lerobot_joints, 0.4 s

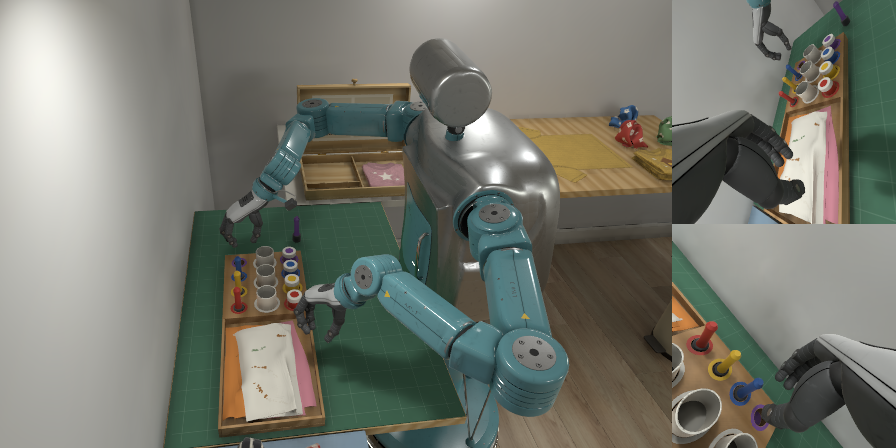R joints 91 34 -88 107 46 -76 68, 560 -103 900, 2 -4 -100, 99 15 1, 33, tips 16 23 124, 22 71 125, 4 71 125. L joints 85 81 -78 141 65 -57 18, 412 247 927, 12 13 -98, -71 71 0, 30, tips 15 -24 124, 21 -69 125, 4 -69 125. Torso joints 243. Base. Camera 517 932 1696, -15 -80 -59, -99 15 4
{"right_j1.pos": 91.3, "right_j2.pos": 33.7, "right_j3.pos": -87.6, "right_j4.pos": 107.2, "right_j5.pos": 46.2, "right_j6.pos": -76.5, "right_j7.pos": 68.4, "right_grip.pos": 34, "right_thumb_x.pos": 15.6, "right_thumb_y.pos": 23.1, "right_thumb_z.pos": 124.5, "right_index_x.pos": 21.5, "right_index_y.pos": 71.0, "right_index_z.pos": 125.5, "right_middle_x.pos": 4.2, "right_middle_y.pos": 70.5, "right_middle_z.pos": 125.3, "left_j1.pos": 84.8, "left_j2.pos": 80.6, "left_j3.pos": -78.1, "left_j4.pos": 140.8, "left_j5.pos": 65.5, "left_j6.pos": -56.8, "left_j7.pos": 17.6, "left_grip.pos": 31, "left_thumb_x.pos": 14.6, "left_thumb_y.pos": -24.4, "left_thumb_z.pos": 123.9, "left_index_x.pos": 20.9, "left_index_y.pos": -69.2, "left_index_z.pos": 125.4, "left_middle_x.pos": 3.7, "left_middle_y.pos": -69.2, "left_middle_z.pos": 125.1, "t1.pos": 243.2, "forward.pos": 0.0, "left.pos": 0.0, "turn_left.pos": 0.0}

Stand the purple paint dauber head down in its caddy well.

{"right_j1.pos": 89.6, "right_j2.pos": 45.6, "right_j3.pos": -87.2, "right_j4.pos": 121.6, "right_j5.pos": 45.0, "right_j6.pos": -79.1, "right_j7.pos": 72.9, "right_grip.pos": 34, "right_thumb_x.pos": 15.8, "right_thumb_y.pos": 22.6, "right_thumb_z.pos": 124.4, "right_index_x.pos": 21.5, "right_index_y.pos": 70.3, "right_index_z.pos": 125.6, "right_middle_x.pos": 4.2, "right_middle_y.pos": 70.6, "right_middle_z.pos": 125.2, "left_j1.pos": 84.8, "left_j2.pos": 80.6, "left_j3.pos": -78.1, "left_j4.pos": 140.8, "left_j5.pos": 65.5, "left_j6.pos": -56.9, "left_j7.pos": 17.6, "left_grip.pos": 31, "left_thumb_x.pos": 14.8, "left_thumb_y.pos": -24.4, "left_thumb_z.pos": 123.9, "left_index_x.pos": 20.8, "left_index_y.pos": -68.9, "left_index_z.pos": 125.4, "left_middle_x.pos": 3.7, "left_middle_y.pos": -69.2, "left_middle_z.pos": 125.0, "t1.pos": 243.3, "forward.pos": 0.1, "left.pos": -0.2, "turn_left.pos": 0.0}
